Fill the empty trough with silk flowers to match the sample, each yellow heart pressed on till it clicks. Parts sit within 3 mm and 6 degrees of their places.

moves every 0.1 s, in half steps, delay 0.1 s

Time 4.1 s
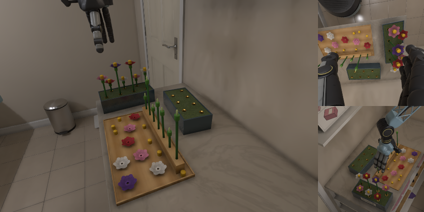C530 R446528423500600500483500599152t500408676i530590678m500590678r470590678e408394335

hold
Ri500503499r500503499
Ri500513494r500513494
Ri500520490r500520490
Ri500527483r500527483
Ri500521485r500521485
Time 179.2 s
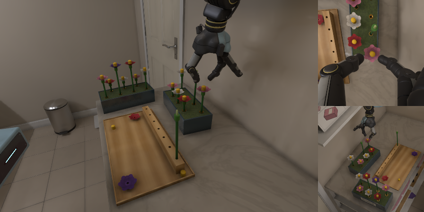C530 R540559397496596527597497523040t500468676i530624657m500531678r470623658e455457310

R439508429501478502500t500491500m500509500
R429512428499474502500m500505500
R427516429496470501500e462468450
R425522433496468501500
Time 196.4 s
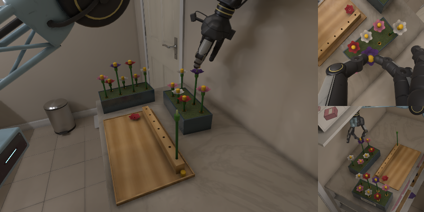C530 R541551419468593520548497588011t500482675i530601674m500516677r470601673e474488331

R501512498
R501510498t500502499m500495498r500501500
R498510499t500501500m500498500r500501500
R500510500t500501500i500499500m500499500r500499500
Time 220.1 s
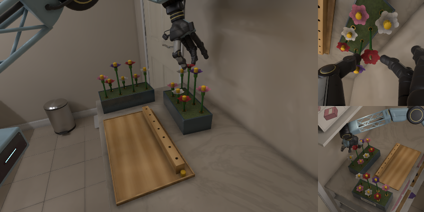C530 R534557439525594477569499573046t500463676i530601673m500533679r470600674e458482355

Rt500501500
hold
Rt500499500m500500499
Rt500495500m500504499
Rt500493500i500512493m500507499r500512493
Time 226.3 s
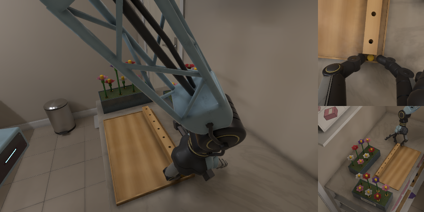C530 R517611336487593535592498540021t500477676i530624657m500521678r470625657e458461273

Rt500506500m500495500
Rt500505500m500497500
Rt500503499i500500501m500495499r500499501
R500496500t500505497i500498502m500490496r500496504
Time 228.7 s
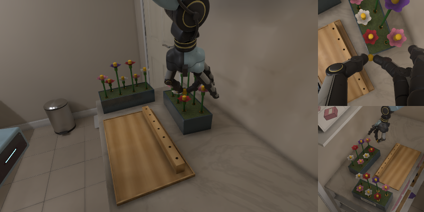C530 R523562393509592539598498482010t500482675i530595676m500515677r470604673e434442309

R502448594501522498500
R506452595502522501500
R516462598502524501500
R525474594500522500500
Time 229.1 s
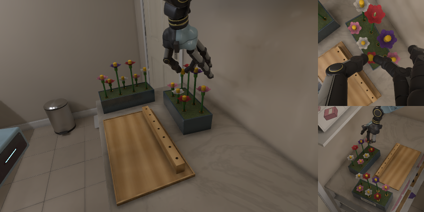C530 R525551414515591537594498465010t500482675i530595676m500515677r470604673e432443322

R530488585498518499500
R530498571496514499500e523534557
R523502550496510499500t500507498i500499500m500489496
R516502532498506499500t500506498m500490497
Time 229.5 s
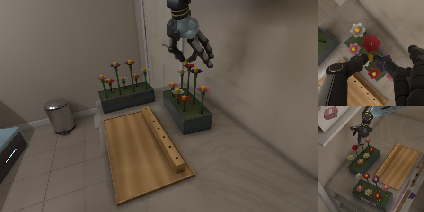C530 R531549431519592533589498454010t500482675i530595676m500515677r470604673e437450334

R506500514500504500500t500505498m500492497
Rt500503499i500503499m500495498r500502499
R500500500i500505498r500503498
Ri500506497r500505497
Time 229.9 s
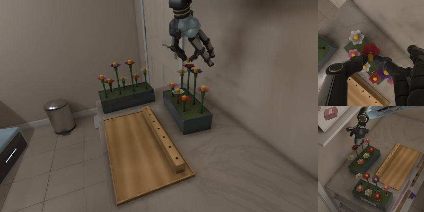C530 R532549434520593532587498451011t500481676i530596676m500515678r470605672e437451336

R501502502i500505497m500494498r500505496
R508508509
R512512516
R511514513
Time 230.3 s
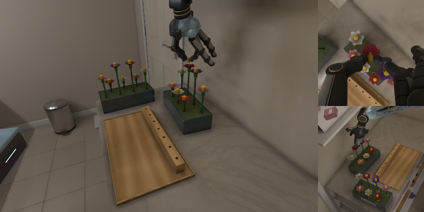C530 R533550435520593532587498452011t500481676i530601673m500515678r470606671e439453338

R503510505
R500508500
R498510499t500502499i500501500m500496498r500505497
R498512499t500501500i500501500m500499500r500502499
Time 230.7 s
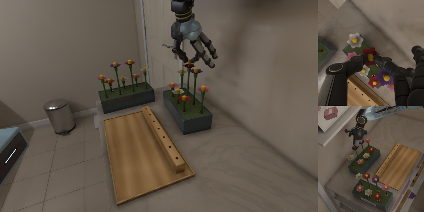C530 R534553437520593532587498452011t500481676i530602673m500515678r470605672e440454339

R501510498t500501500i500499500m500499500r500499500
Rt500501500i500499500m500499500r500499501
Rt500501500
hold
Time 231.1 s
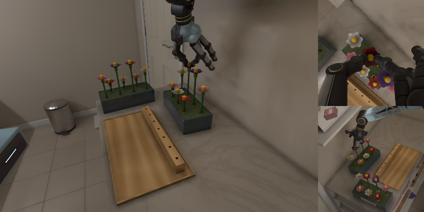C530 R534555436520593532587498452013t500480676i530601673m500516678r470606672e440455339

Ri500502499m500499500
Rm500499499r500501500
Rt500499499m500501499
Rt500495499m500505499
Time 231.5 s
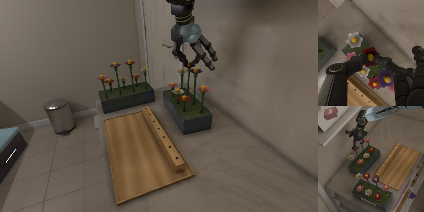C530 R534555436520593532587498452013t500480676i530603672m500516678r470607671e440455339

Rt500494499m500506499
Rt500496500i500504498m500504500r500504497
R498496499i500512493r500508494
R498482499i500514491r500514489
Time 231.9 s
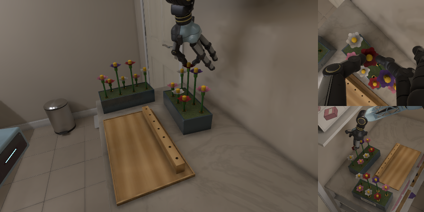C530 R534555436520593532587498452023t500476675i530605671m500522677r470606671e440454339

R499470498t500506498i500515489m500491497r500517487
R493474488t500519493i500505497m500472488r500512491
R488488482t500502500i500507494m500500501r500511491
R491496487t500500502m500506504
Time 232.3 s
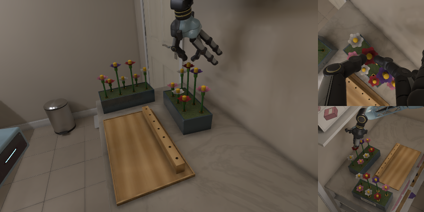C530 R533550435520593532587497452000t500485672i530620661m500506671r470620661e438452337

Rt500498503i500504496m500507506
hold
Rt500503501m500497501
Rt500504501m500495500
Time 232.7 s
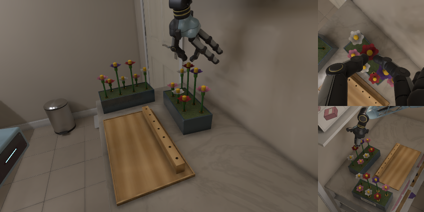C530 R532550434520593532587498452008t500483675i530624657m500514678r470624658e437451336

Rt500504500m500495500
Rt500505500m500495500
R504502507t500505500m500496500
R506506514t500503500m500497499
